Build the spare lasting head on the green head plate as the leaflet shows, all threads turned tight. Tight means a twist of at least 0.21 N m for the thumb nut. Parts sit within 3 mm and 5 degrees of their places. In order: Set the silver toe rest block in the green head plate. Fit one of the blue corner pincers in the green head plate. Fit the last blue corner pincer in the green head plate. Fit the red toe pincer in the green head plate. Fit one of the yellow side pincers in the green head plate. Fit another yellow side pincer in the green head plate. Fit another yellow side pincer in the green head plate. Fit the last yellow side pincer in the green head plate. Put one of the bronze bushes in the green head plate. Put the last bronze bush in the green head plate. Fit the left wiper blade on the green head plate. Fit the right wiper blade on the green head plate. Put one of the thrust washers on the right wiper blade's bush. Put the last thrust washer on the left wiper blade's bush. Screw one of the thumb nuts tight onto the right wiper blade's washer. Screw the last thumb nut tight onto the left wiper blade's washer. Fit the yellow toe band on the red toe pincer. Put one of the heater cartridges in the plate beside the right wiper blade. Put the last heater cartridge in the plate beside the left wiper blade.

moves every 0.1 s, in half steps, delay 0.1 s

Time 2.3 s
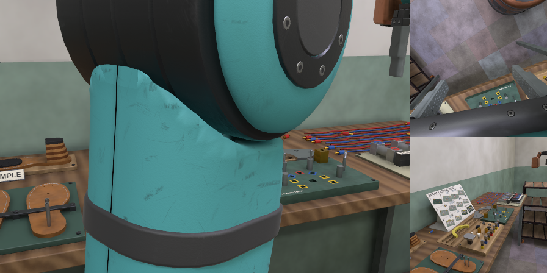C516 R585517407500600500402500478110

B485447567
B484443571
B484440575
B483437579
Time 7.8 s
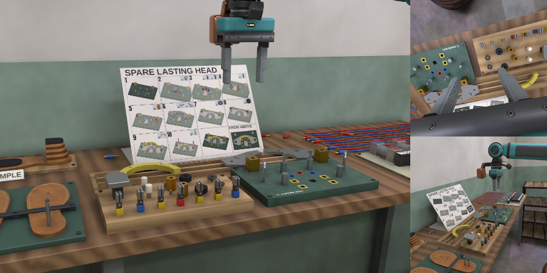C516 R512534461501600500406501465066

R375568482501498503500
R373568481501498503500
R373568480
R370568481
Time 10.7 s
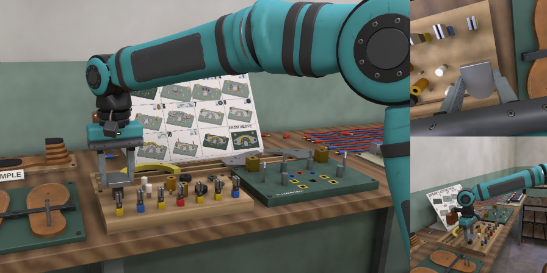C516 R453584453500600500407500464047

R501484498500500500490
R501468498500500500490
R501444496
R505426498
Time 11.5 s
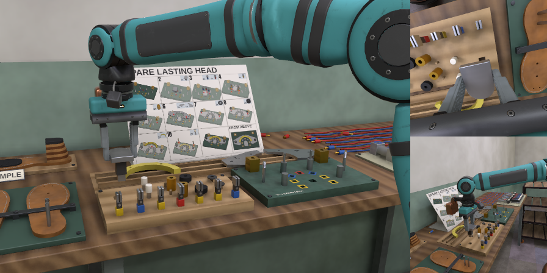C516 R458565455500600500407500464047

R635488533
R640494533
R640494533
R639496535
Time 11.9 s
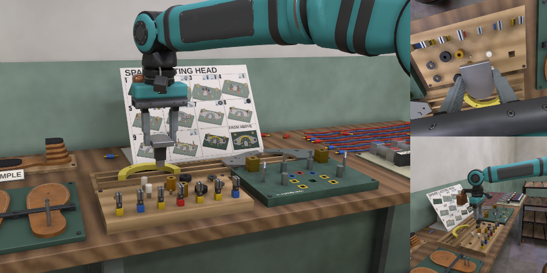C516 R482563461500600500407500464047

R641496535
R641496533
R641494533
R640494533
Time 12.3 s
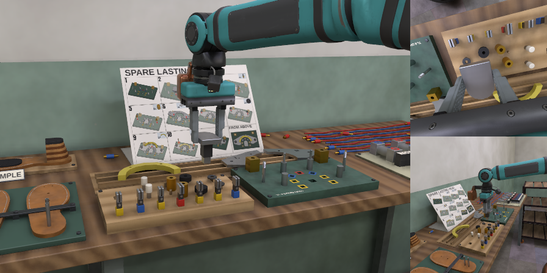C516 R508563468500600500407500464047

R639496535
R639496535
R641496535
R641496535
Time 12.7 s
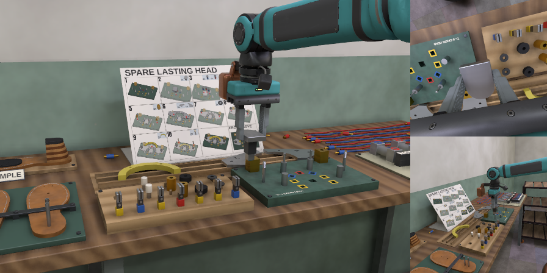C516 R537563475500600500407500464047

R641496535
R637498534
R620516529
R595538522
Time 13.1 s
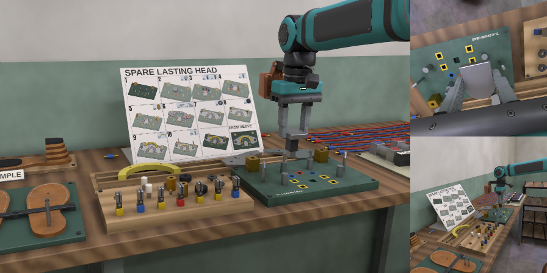C516 R561564482500600500407500464047

R557556513
R526562504
R506552500
R501536498
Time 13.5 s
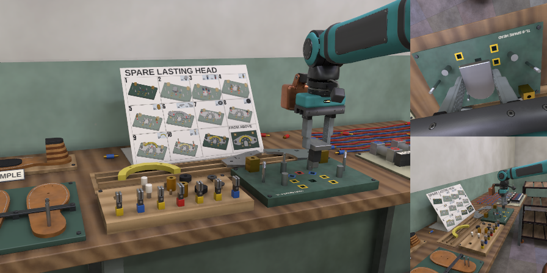C516 R569576483500600500407500464047

R501516498
hold
hold
hold
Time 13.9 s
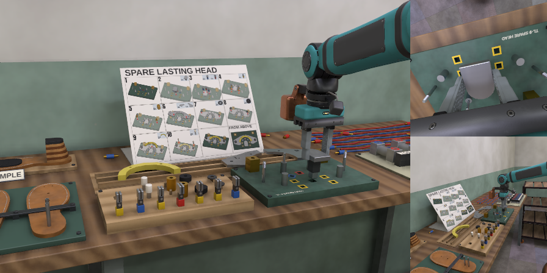C516 R569578483500600500407500464047

R503498499
R503502499
R501506498
R501508498
R501508498
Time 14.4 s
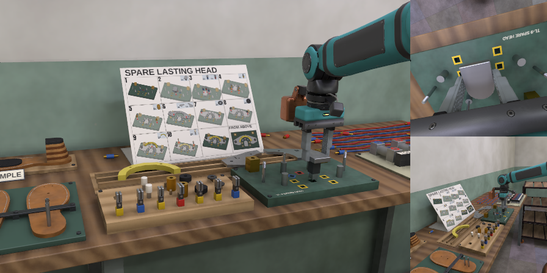C516 R569580484500600500407500464047

R501506498
R501506498
R501506498
R501508498
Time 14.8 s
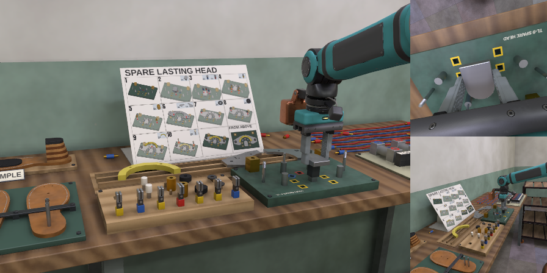C516 R568582484500600500407500464047

R501506498
R501506498
R501506498
R503506499
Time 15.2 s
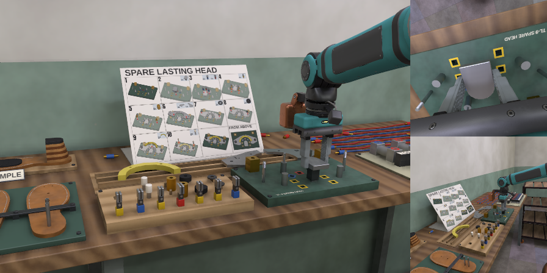C516 R568584484500600500407500464047

hold
hold
R501496498
hold
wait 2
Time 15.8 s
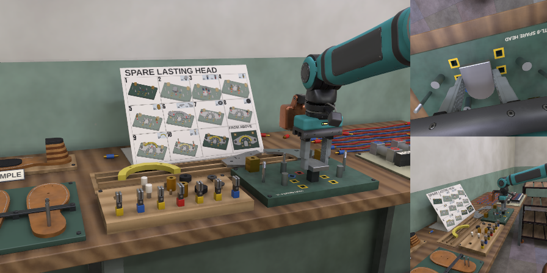C516 R568585484500600500407500464047

hold
hold
R501498498501500503511
hold
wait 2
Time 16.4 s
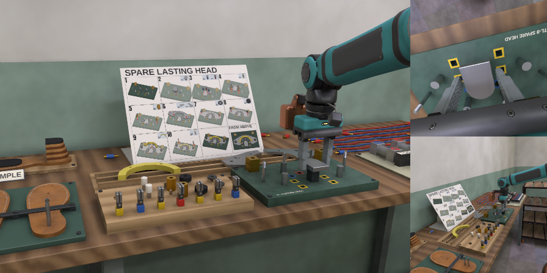C516 R568585484499600500407500464058

R503490497
R501474496
R490456492
R464442477
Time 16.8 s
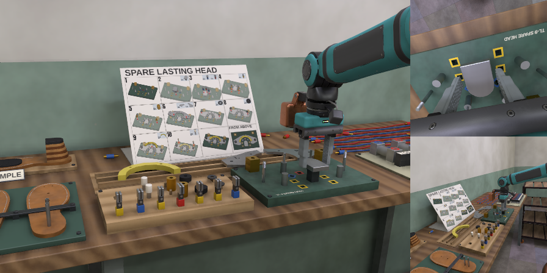C516 R568581483499600501407500464058

R433442461
R401458445
R382478435500500500468
R371492429
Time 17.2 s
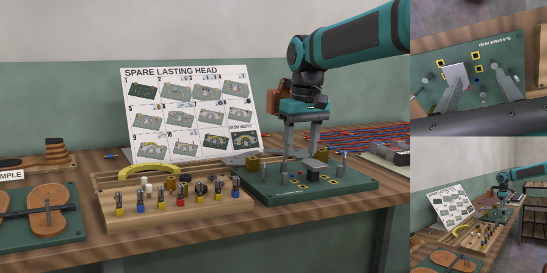C516 R549573473500600501407500464039

R373494429
R377492431
R387494437
R403496445
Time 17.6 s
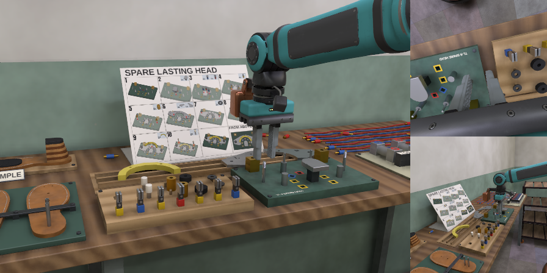C516 R526572461500600501407501464026

R426500458
R454508474
R478514485
R492512493
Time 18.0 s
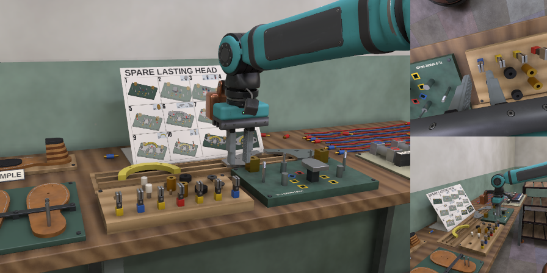C516 R518574457500600500407500464026

hold
R501498498
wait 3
R501510498
R501524498
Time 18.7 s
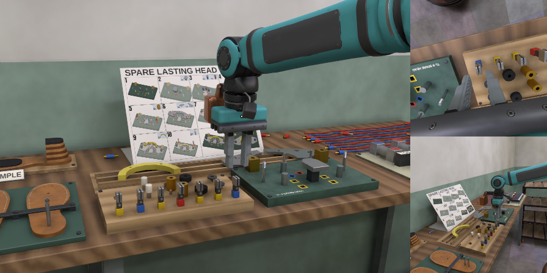C516 R518575457500600500407500464026

R501536498
R501540498498500499500
R501536496
R501526498
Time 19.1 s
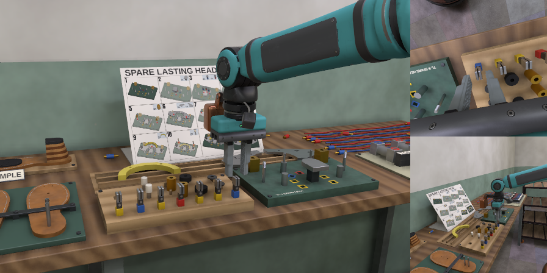C516 R518582457500600500407500464026

R501514496
R501504496502500501474
hold
hold
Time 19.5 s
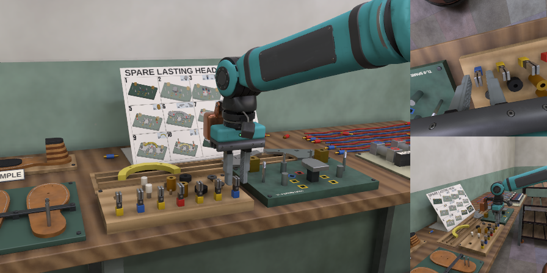C516 R518585457500600500407500464010

hold
R503494499
R503482499
R501468498
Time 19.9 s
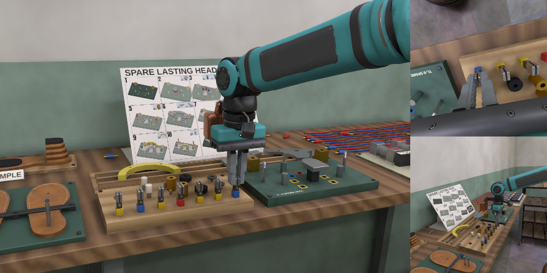C516 R518584457500600500407500464010

R501446498
R504430500500498500500
R519410512500492500500
R539406526500484500500
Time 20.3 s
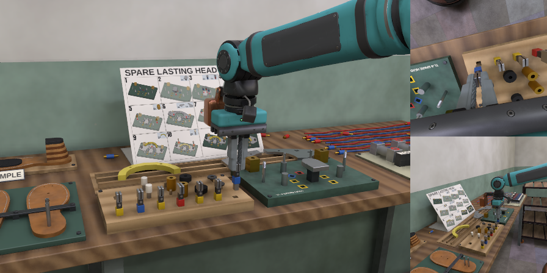C516 R520570458500600500408500461010

R570430550500472500500
R598466570500462500500
R613492582499454497500
R618498584501452498500
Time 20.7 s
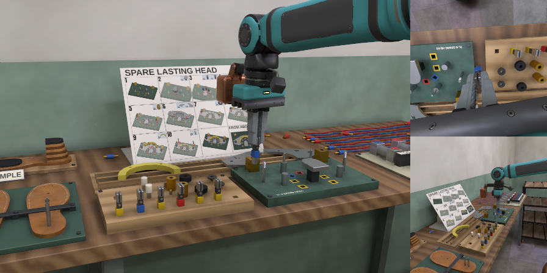C516 R537564471500600499420499440010

R617496584501452498500
R619498582501452498500
R619498584501452499500
R614502580501454499500
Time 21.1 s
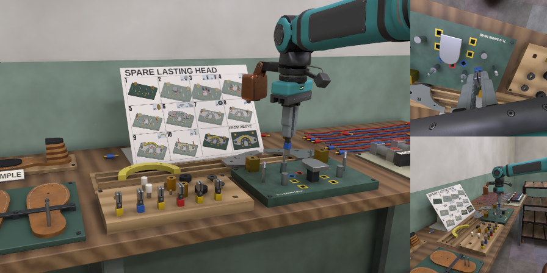C516 R556564485500600500440499420010

R600518572500460500500
R579540556500468500500
R549558534502480499500
R524564513
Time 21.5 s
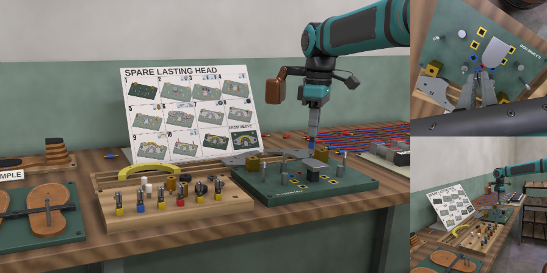C516 R571570496499600499458499409010

R506552499
R501536497
R499518498500500500500
hold
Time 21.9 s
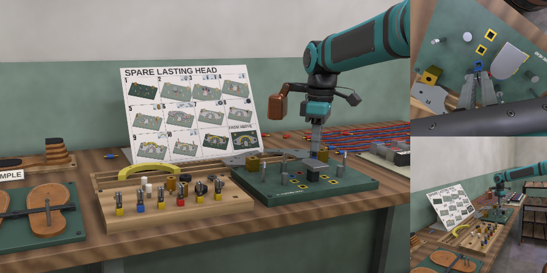C516 R572579497500600500459500409010

hold
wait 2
R502500499
R502506499
R501510497
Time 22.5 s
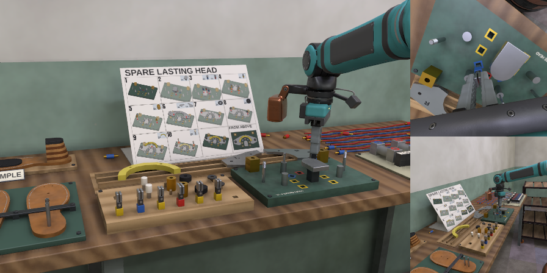C516 R572580497500600500459500409010

R501510497
R501508497
R501508497
R501508497
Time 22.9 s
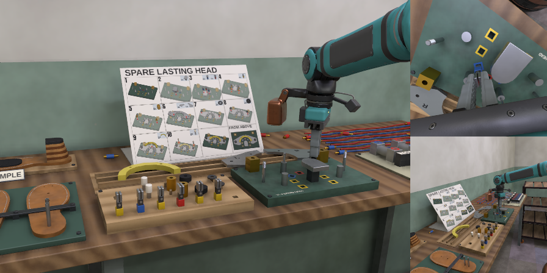C516 R572582497500600500459500409010

R501508497
R501508497
R501508497
R502508499
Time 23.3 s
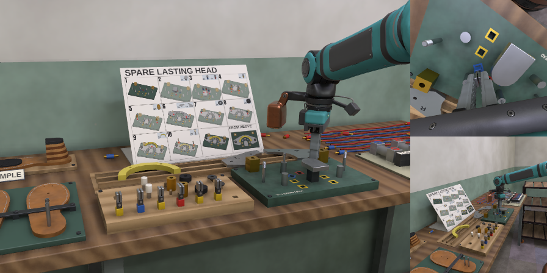C516 R572584497500600500459500409010

R502508499
hold
hold
R501498497
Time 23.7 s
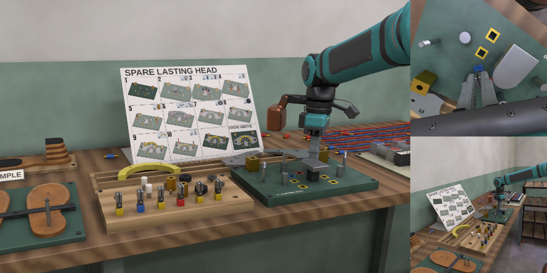C516 R572585497500600500459500409010

hold
hold
R501498497500498500510
R501498497500498500507
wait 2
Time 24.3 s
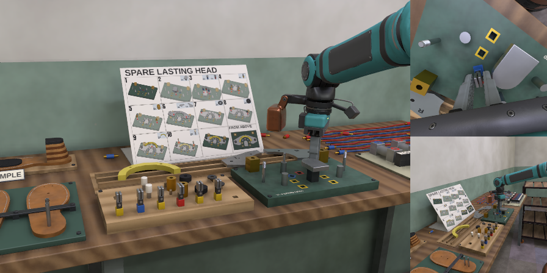C516 R572585497500600500460500408017

R501488497
R501472497
R489454490500504500500
R466440478500508500500
R434444460500514500500
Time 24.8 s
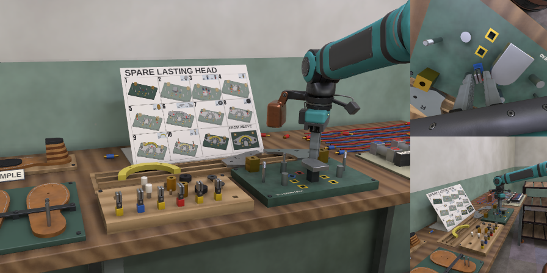C516 R569579495500600500458500409017

R405462443501520502500
R386482432500526500509
R380492429500528500500
R377494427500528500500
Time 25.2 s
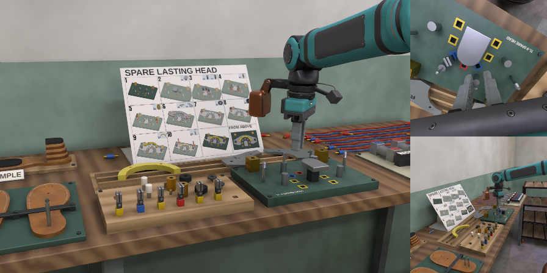C516 R553574486501600500447500415026

R378496428501526502500
R377494426501526502500
R377494426500526503500
R376496427498528501500
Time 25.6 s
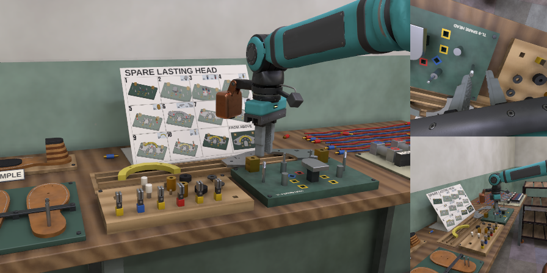C516 R530573473501600501433501426026

R378496429499528501500
R376494427499526501500
R378494427500526503500
R376494428500526503500
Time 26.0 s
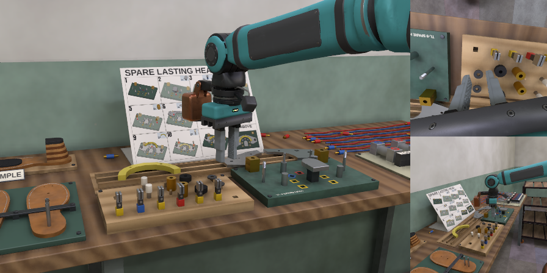C516 R507573460501600500421501438026

R377496428500528503500
R379496429499526502500
R384496433500526500500
R396494440500522500500
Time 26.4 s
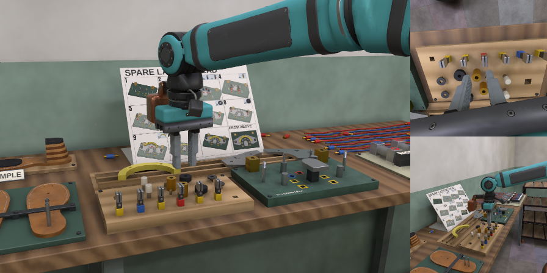C516 R484572447500600500412500453026

R414496448499518502500
R440502463499514502500
R465510476
R483514489
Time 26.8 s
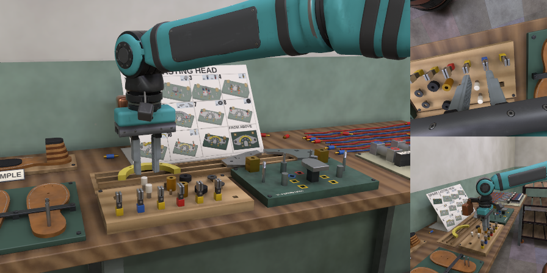C516 R469573438500600500407501464026

hold
R501502498
hold
hold
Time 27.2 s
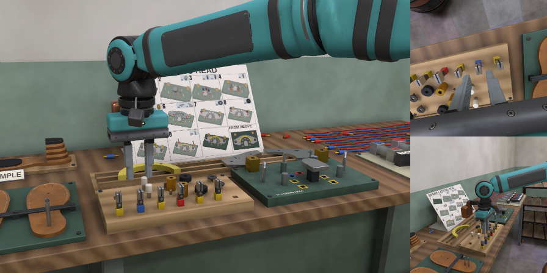C516 R468574437500600500407500464026

R501510498
R501524498
R501538498500502500500
R501540496
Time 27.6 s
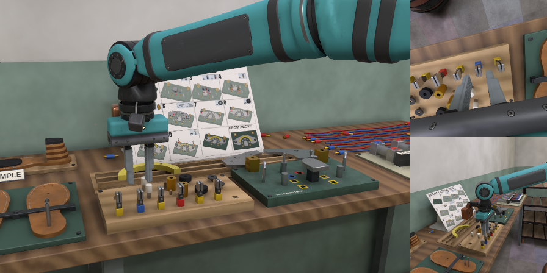C516 R468580437500600500407500464026

R503536497
R503526497
R501512498
R501504498500500500474
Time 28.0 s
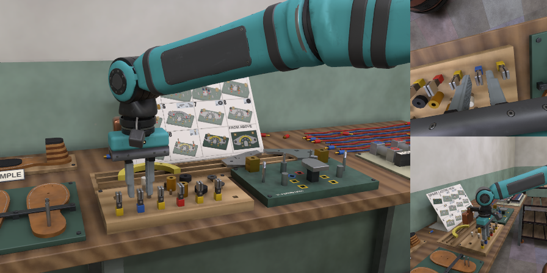C516 R468584437500600500407500464026

hold
hold
hold
R501494498
R501484498
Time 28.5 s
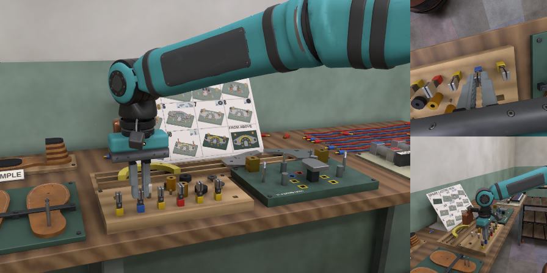C516 R468585437500600500407500464010

R501468498
R501448498
R504430500
R519412507500504500500
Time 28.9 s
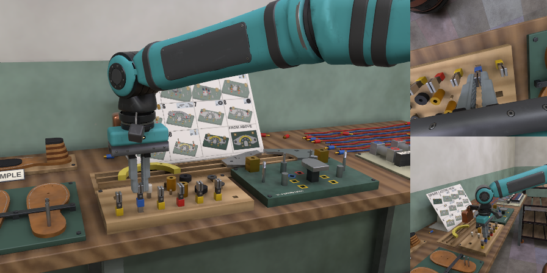C516 R468578437500600500407500464010

R538406519500508500500
R571428539500518500500
R599462556500524500500
R618488570500530500500
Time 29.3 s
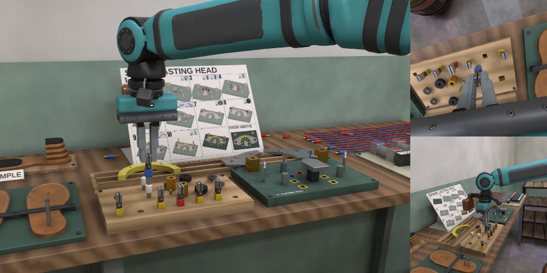C516 R479564444500600499404500474010

R624496571502530501500
R624498570502530498500
R624498570502530498500
R622498571500530498500
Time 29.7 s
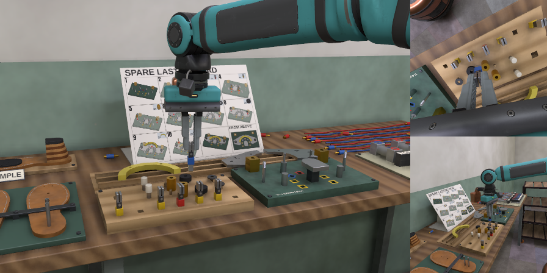C516 R501564458499600500400499493010

R623498573500530498500
R622498573502530498500
R624498571502532498500
R624498571502532498500
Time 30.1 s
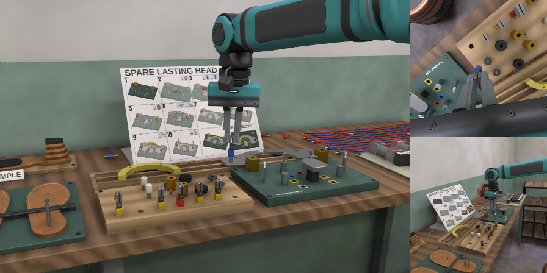C516 R521564469499600500401499510010

R624500571500530498500
R623500571500530500500
R619502569502530500500
R602518560501526498500
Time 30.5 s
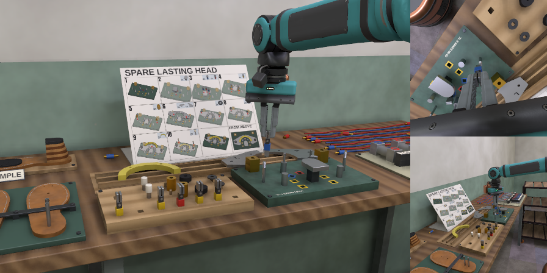C516 R544564483499600499405499530010

R581542546501520497500
R548560529
R522564510
R504552500
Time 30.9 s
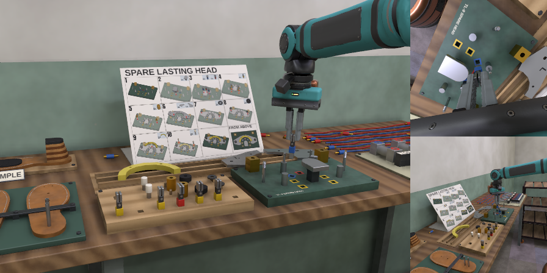C516 R557573491500600500408500540010

R501538497
R502518499
hold
R501500497
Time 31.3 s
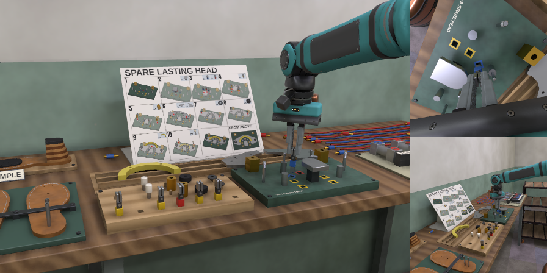C516 R557579491500600500408500540010

R501498497
hold
hold
R501502497500502500500
R501506497
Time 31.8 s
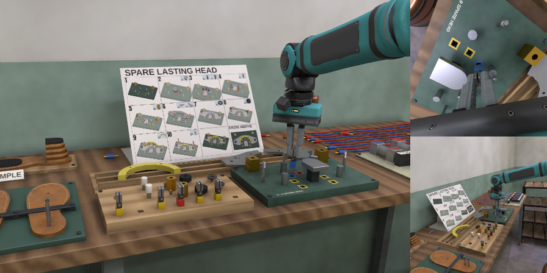C516 R557579491500600500409500540010

R501508497
R501508497
R501508497
R501508497
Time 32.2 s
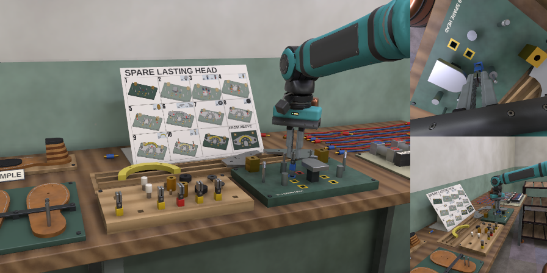C516 R557581491500600500409500541010

R502508499
R502508499
R501508497
R501508497
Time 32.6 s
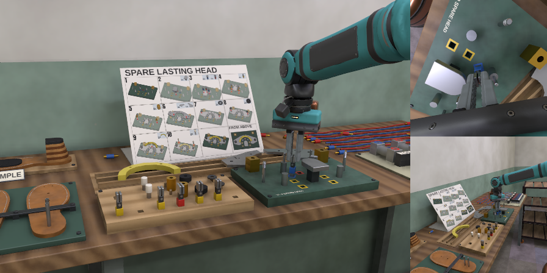C516 R557584491500600500409500541010

R501508497
R501508497
hold
R501500497
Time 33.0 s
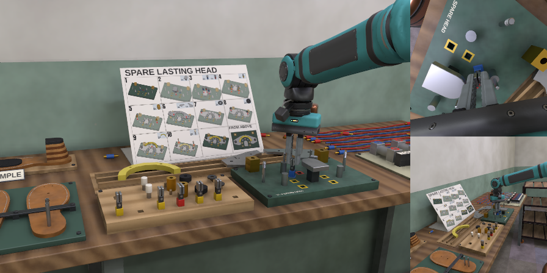C516 R557585491500600500409500541010

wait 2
R501500497500500500510
R501500497500500500507
hold
R502496499
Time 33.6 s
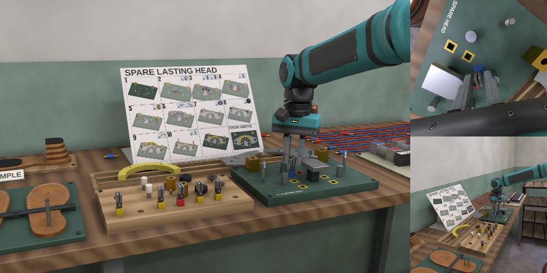C516 R557586491500600500409500541017

R502486499
R501470497
R488452488500494500500
R464438473501488502500
